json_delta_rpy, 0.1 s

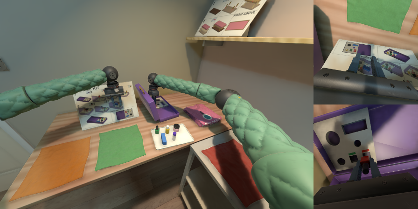R 927 -104 65, 0 0 -100, -96 -28 0, 24. L 795 164 151, 0 0 -100, -18 98 0, 32. Base. Camera 154 -12 541, 83 -13 -54, -15 -99 0

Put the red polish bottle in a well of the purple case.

{"right": {"position": {"x": -0.2, "y": 0.0, "z": -3.1}, "grip": 0.00}}
